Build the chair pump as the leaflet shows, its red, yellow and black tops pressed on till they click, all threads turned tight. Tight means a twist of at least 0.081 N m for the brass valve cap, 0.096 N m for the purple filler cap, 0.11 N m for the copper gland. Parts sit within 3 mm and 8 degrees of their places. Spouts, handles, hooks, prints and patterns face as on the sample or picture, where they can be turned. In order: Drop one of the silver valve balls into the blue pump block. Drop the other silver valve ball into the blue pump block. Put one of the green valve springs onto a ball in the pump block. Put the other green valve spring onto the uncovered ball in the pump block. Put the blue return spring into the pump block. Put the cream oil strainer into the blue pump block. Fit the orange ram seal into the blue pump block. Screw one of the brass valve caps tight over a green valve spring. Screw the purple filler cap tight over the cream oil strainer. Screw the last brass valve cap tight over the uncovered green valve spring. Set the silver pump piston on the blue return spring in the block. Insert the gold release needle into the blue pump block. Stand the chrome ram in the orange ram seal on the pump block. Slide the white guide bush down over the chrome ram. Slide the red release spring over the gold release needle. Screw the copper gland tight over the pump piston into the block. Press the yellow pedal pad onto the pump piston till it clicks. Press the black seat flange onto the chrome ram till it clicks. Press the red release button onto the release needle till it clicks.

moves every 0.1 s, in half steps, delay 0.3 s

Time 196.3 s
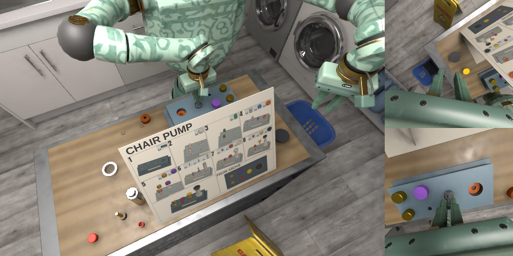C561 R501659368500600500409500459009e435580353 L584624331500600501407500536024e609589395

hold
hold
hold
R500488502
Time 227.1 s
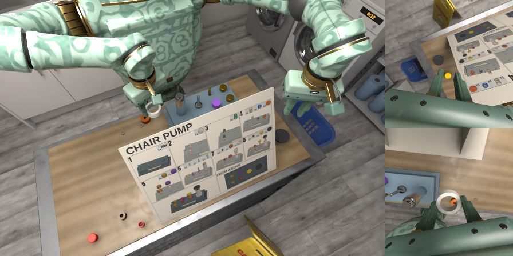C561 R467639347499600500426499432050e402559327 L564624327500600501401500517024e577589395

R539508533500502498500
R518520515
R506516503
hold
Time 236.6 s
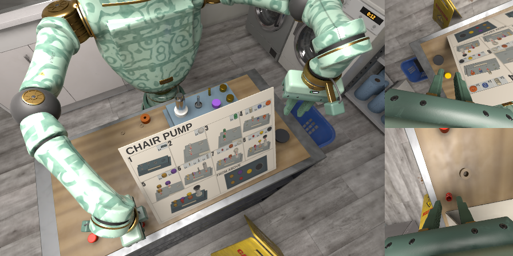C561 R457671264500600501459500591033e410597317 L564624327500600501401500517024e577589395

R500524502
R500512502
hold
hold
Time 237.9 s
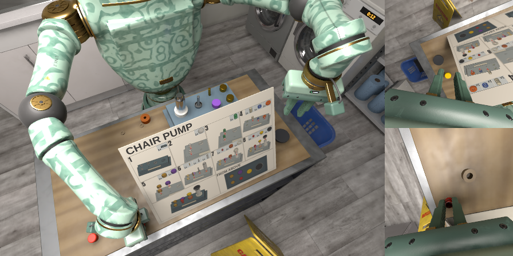C561 R457677264500600500459500591016e412601317 L564624327500600501401500517024e577589395

R501404504
R501392506e489436506
R502390511500500500500
R506388515500496500500
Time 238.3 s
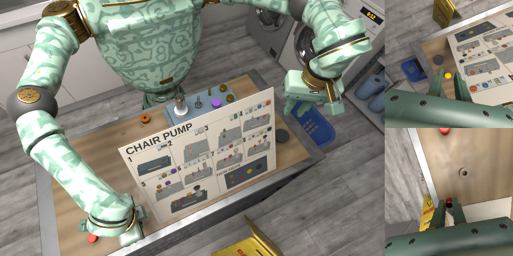C561 R457665264501600500459500591016e410595317 L564624327500600501401500517024e577589395

R507388517500492500500
R511392522500488500500
R514392529500484500500
R518396537502482500500
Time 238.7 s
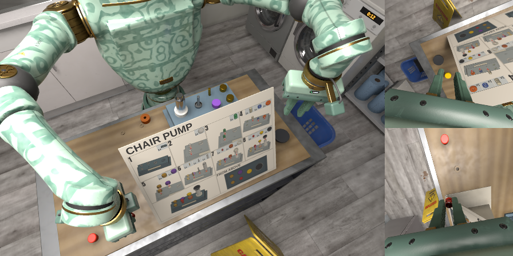C561 R458640267501600500457501590016e407581319 L564624327500600501401500517024e577589395

R523402546502480500500
R529410559500478500500
R535426570500476500500
R541446584502476500500
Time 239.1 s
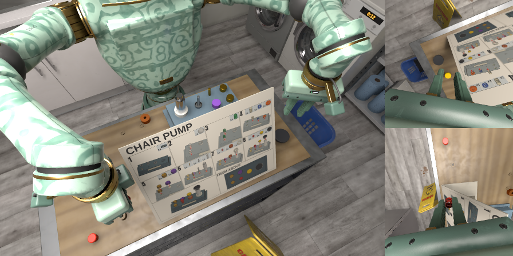C561 R461617274501600500446501584016e407570322 L564624327500600501401500517024e577589395

R548466593502476500500
R551482597500474500500
R551492599500474500500
R551498601502472500500
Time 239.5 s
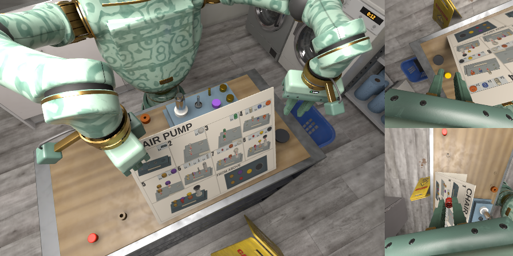C561 R469602290501600500431501573016e408560327 L564624327500600501401500517024e577589395

R553500602502472500500
R552504604502474500500
R551506601502474500500
R549512601500472500500
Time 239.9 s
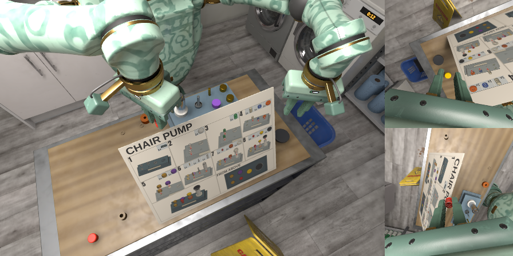C561 R482600315500600499416500555016e412553331 L564624327500600501401500517024e577589395

R547520599500472498500
R549524601502472498500
R547524601502472500500
R547522601500474500500
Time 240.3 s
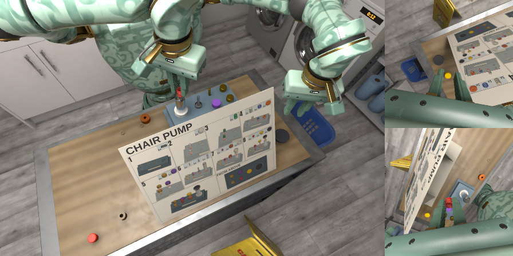C561 R491602334500600499408500538016e418551334 L564624327500600501401500517024e577589395

R545524598500476498500
R543530598502476498500
R540540593502474498500
R534562576500476500500
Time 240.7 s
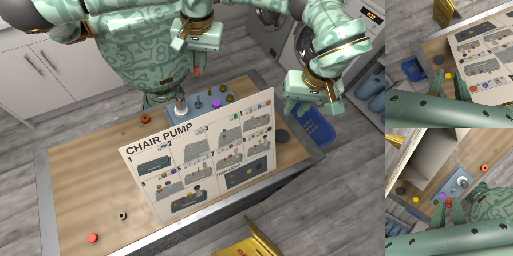C561 R502608356500600499402500519016e430551338 L564624327500600501401500517024e577589395

R527584559500478500500
R518600539502480498500
R510606524502482498500
R506606515500484498500
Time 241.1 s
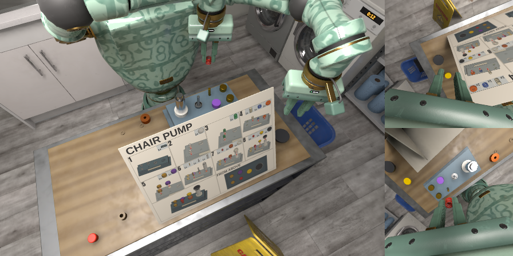C561 R510620375499600499400499500016e444554344 L564624327500600501401500517024e577589395

R505602509500486498500e529568486
R501582504500492500500e520560487
R500556502e511540492
R498526500e503514496
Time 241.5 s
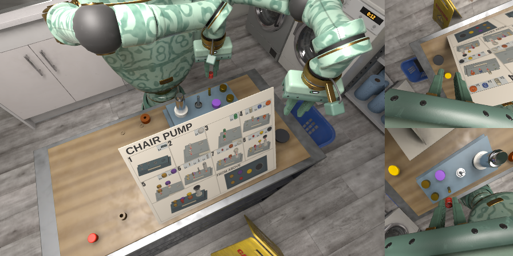C561 R512643380500600500401500487016e453567342 L564624327500600501401500517024e577589395

R498508500
hold
R500498502
hold
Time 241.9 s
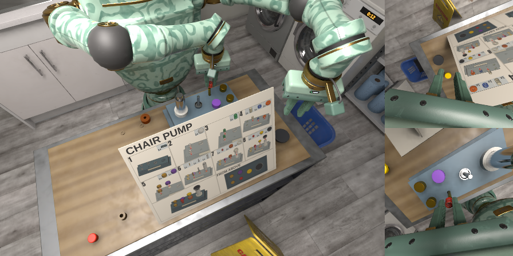C561 R512653380500600500401500484016e456576341 L564624327500600501401500517024e577589395

hold
R498502500
R496504501
R496506501
R498508502
